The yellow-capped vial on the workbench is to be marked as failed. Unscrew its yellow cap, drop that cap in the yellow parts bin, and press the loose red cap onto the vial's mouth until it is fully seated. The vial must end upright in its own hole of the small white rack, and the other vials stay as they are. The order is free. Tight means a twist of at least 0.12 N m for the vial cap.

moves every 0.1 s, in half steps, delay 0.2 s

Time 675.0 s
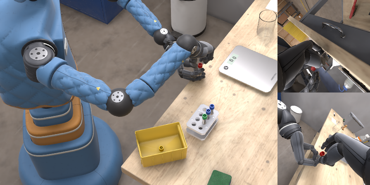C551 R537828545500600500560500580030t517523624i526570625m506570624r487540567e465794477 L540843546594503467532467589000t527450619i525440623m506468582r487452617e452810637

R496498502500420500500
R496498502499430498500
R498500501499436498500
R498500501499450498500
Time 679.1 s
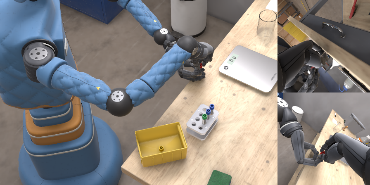C551 R537830545501600499569500572006t516536623i524557625m506559624r486543556e465793476 L540843546594503467532467589000t527450619i525440623m506468582r487452617e452810637

R497498504500584500500
R499498503500586500500
R499498503500586500500
R496498502500586500500e526492556
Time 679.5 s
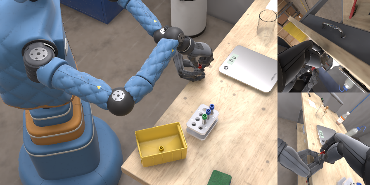C551 R537830545500600500599500511007t516535623i524557625m506559624r486543556e466793479 L540843545594503467532467589000t527450619i525440623m506468582r487452617e453810637

R496498502500586500500e529484566
R498498501500586500500
R499498503500582500500
R496498502498554501500
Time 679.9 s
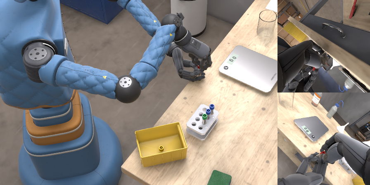C551 R537830545501600500590500456007t516535623i524557625m506559624r486543556e471792488 L540843545594503467532467589000t527450619i525440623m506468582r487452617e453810637

R496498502498520501500
hold
R496498500
Rt506525489i499485494m500488494
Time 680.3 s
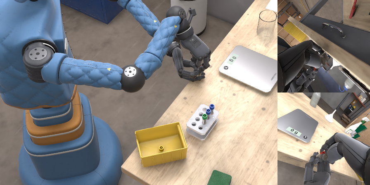C551 R537830546500600500571499429007t516535623i524557625m506559624r486543556e474792499 L540843545594503467532467589000t527450619i525440623m506468582r487452617e453810637

Rt502510497i500494498m500495498
R496496500t499500500i500501500m500501500
Rt499499500
Rt499499500i500501500m500502500
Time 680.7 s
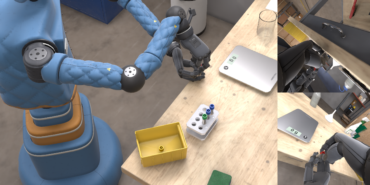C551 R537830546500600500571499430009t516534623i525559625m506560625r486543556e474792499 L540843545594503467532467589000t527450619i525440623m506468582r487452617e453810637

Rt500498500i500501500m500502500
R498496501500496500500t500495499i500505499m500505499r500500501
R497494499500464500500t501490500i501513500m500511500r500499505e492494468
R496492500500428500500t501492500i501512498m500508500r500497507
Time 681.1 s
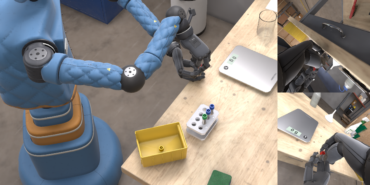C551 R537830546500600500571500430013t516532624i525561626m506563625r486543556e474792499 L540843545594503467532467589000t527450619i525440623m506468582r487452617e453810637

R496490500500412500500i501506499m500503500r500498507
R496492500500408500500i500499500m500499500r500499505
R496494502502406499500e470504437
R498496501503406501500
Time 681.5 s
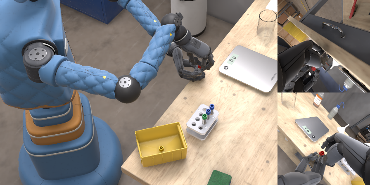C551 R536829545500600499597500475031t517524623i526572624m506571624r487540564e470791488 L540843546594503467532467589000t527450619i525440623m506468582r487452617e453810637

R498496501502410499500r500500501
R498496501502416499500e489502479
R498496501500420500500
R499498498500420500500
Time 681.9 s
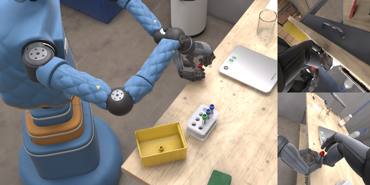C551 R536829545500600499588500548030t517524623i526570625m506570624r487540566e464792475 L540843546594503467532467589000t527450619i525440623m506468582r487452617e452810637

R498500501502432499500
R498500501502464499500
hold
R496498502500498500500
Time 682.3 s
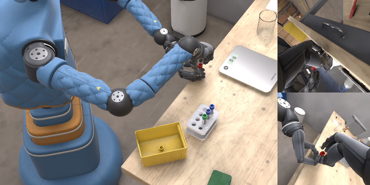C551 R536829545500600500558500581030t517524623i526570625m506570624r487540567e465794476 L540843546594503467532467589000t527450619i525440623m506468582r487452617e453810637

hold
hold
hold
hold
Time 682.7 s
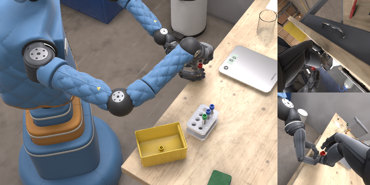C551 R536829545500600500556500583030t517524623i526570625m506570624r487540567e465794477 L540843546594503467532467589000t527450619i525440623m506468582r487452617e453810637

hold
R499496503
R501496502
hold
hold
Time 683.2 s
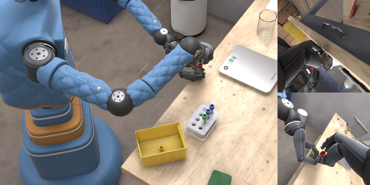C551 R537829545500600500556500583030t517524623i526570625m506570624r487540567e465794477 L540843546594503467532467589000t527450619i525440623m506468582r487452617e453810637

Rt500501500i500498500m500498500
Rt500504500i499494500m500495500
Rm500495500
Rt500504500i499494500m500495500
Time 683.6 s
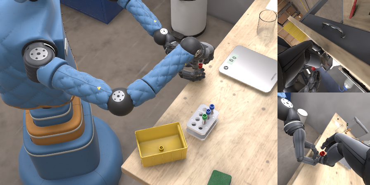C551 R537829545500600500556500583029t517524623i526569625m506569625r487540567e465794477 L540843546594503467532467589000t527450619i525440623m506468582r487452617e453810637

Rt500503500i499494500m500495500
Rt500503500i499494500m500495500
Rt500503500m500495500
Rt500504500i500499499m500495500
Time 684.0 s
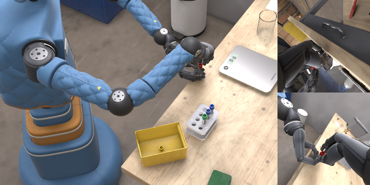C551 R537829545500600500556500583018t517528623i525562625m506563625r487540567e465794477 L540843546594503467532467589000t527450619i525440623m506468582r487452617e453810637

Rt500504500m500499500
Rt500504500
Rt501507498i499494499m500494498r500500499
R496498502t502518493i499487496m500488494r500500497
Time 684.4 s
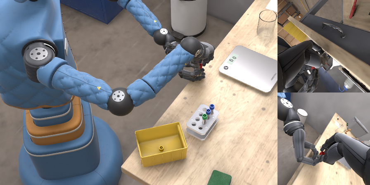C551 R537829545500600500556500583012t517532624i525561625m506560625r487540567e465794477 L540843546594503467532467589000t527450619i525440623m506468582r487452617e453810637

Rt503525489i499484494m500485492
Rt502520492i499488495m500489494r500500497
Rt502519493m500489495r500500497
Rr500500497
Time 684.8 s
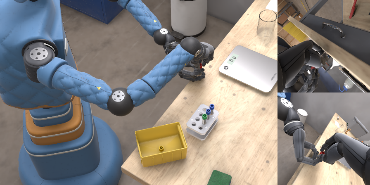C551 R537829545500600500556500583007t517535623i525559625m506558624r487540564e465794477 L540843546594503467532467589000t527450619i525440623m506468582r487452617e453810637

Rr500500497
hold
Ri499489496r500501497
hold
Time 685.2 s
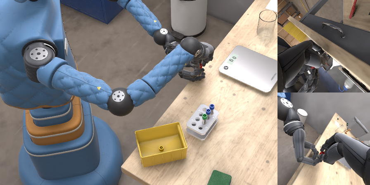C551 R537829545500600500556500583007t517534623i525558624m506558624r487541560e465794477 L540843546594503467532467589000t527450619i525440623m506468582r487452617e453810637

hold
Rr500501499
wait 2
R496500502
R496502500
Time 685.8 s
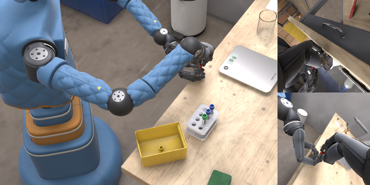C551 R537829545500600500556500583007t517534623i525559624m506558624r487542557e465794477 L540843546594503467532467589000t527450619i525440623m506468582r487452617e453810637

R496506500
R496508500500504500500t502522491i499487495m500488494r500501499
R496510500498522501500t502525489i499485494m500487493
R496510500498542501500t503528488i499484494m500485493e494492489
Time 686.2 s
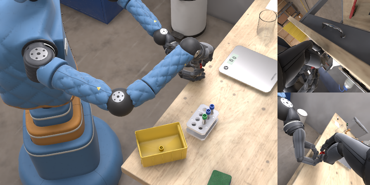C551 R537830545501600501557499582007t517534623i525558624m506557624r486543557e465794477 L540843546594503467532467589000t527450619i525440623m506468582r487452617e453810637

R496510500498552501500e495490491
R496510500498554501500e498494496
R496510500499554503500e502496504
R496510500499554503500
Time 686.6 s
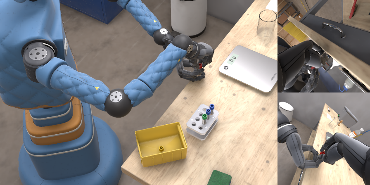C551 R537830545501600500582499557007t515535623i524557624m506558624r486543556e464792475 L540843546594503467532467589000t527450619i525440623m506468582r487452617e452810637

R496510500498554501500
R496510500498552501500
R496510500499542503500
R496510500499530503500
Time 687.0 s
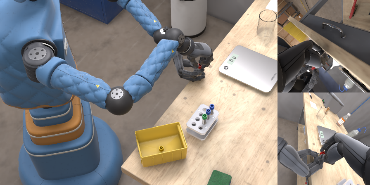C551 R537830545501600500597499526007t515535623i524557624m506558625r486543556e465791476 L540843546594503467532467589000t527450619i525440623m506468582r487452617e452810637

R496508500498516501500
R496508500498506501500
hold
hold
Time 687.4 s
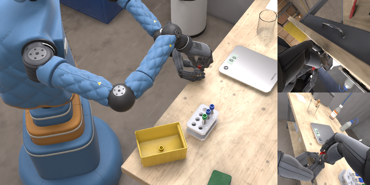C551 R537830545501600500600499507007t515535623i524557624m506558625r486543556e466791479 L540843545594503467532467589000t527450619i525440623m506468582r487452617e452810637

R496510500499516503500t506528488m500484492
R496510500499534503500
R496510502499540503500
R496510500499540503500e514498529
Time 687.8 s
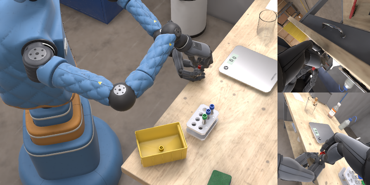C551 R537830545501600500600499499007t515535623i524557624m506558625r486543556e467791480 L540843546594503467532467589000t527450619i525440623m506468582r487452617e452810637

R496510500500540500500e514496531
R496510500498542501500t508528487i499487494
R496510500499542503500
R496510500499540503500
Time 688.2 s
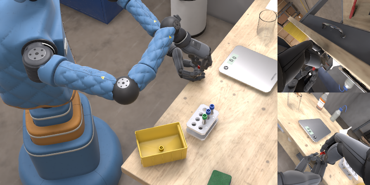C551 R537830545502600500595499470007t514534623i524556624m506558625r486543556e469790485 L540843546594503467532467589000t527450619i525440623m506468582r487452617e452810637

R496510500499536503500
R496510502500528500500
R496510500498516501500
hold
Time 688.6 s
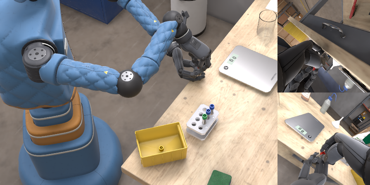C551 R537830545501600500583499444007t515534622i524556623m506558625r486543556e472790493 L540843546594503467532467589000t527450619i525440623m506468581r487451618e452810637

hold
R492510502501502502500 L501498502
R489510501t509528487i499488495m500483491 L504498500
R488510502 L509498500
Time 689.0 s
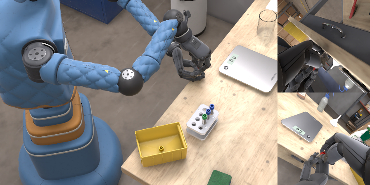C551 R537830546501600500581499441006t515535622i524556623m506559625r486543556e473790494 L540843545594503467532467589000t527450619i525441622m506469581r487451617e452810637

R489510504499502503500 L511496499
R489510506499514503500t506526489 L510496501m500495510
R489510506501526502500 Lm500495510
R489510506502530504500
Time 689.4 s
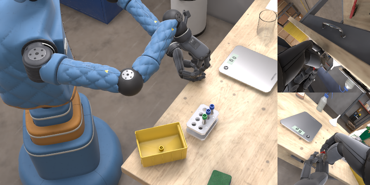C551 R537830545502600499580498440006t519537622i524558624m506560625r486543556e473790494 L540843545594503466533467588000t526450619i525441622m506469580r487453617e452811636

R489510506500532504500e507500535 Lm500495510r501510494
R489510506500532504500e507490535
R491510505501530502500e506488533 Lm500496510r501509494
R491510505501520502500t504525489i499485494m500480490e503494523
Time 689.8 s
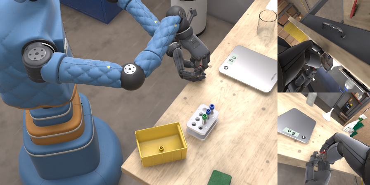C551 R536830545502600499562499421006t518537622i524558624m506560625r486543556e474789501 L540843545594503466533467588000t526451619i525441622m506469578r487454616e452811636

hold
hold
hold
hold
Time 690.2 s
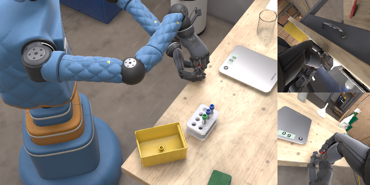C551 R537830545502600499555498416006t518536622i524557624m506560625r486543556e475787503 L540843545594503466533467588000t526451619i525442622m506470578r487454616e452811635

hold
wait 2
R491510505500490504500e500498496
R491510505500482504500e498488488
R491510505501480502500e496492484
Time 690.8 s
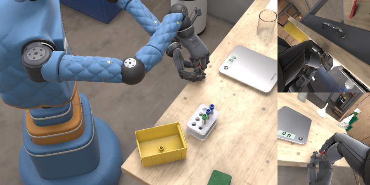C551 R537830545502600499557499418006t518536622i524557624m506560625r486543556e475786503 L540843545594503466533467589000t526451619i525442622m506470578r487454616e452811635

R490510503501480502500
hold
R491510505500496504500
hold
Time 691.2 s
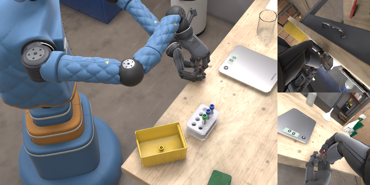C551 R537830545502600499567498426006t519536622i524557624m506559625r486543556e474784500 L541843545594503466533467589000t526451619i525442622m506469578r487454616e452811635

Rt502525489i499486495
hold
hold
R493506504 L503496505
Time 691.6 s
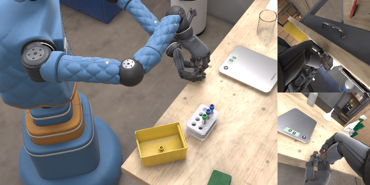C551 R537830545501600499567498426006t518536622i524558624m506559625r486543556e474784499 L541843545594503466533467589000t526451619i525442622m506470578r487454616e452811635

R495502503 L500496504
R499498503 L497496506
R499496503 L495496507
R498496501 L496496505
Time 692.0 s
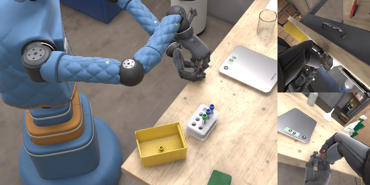C551 R537830545501600499567499426006t518535623i524556624m506559625r486543556e474784500 L540843545594503467532467589000t526451619i525442622m506470578r487454616e452811636

hold
Rt502520492i499491497m500485492
Rt502518493i500493497m500486493
hold
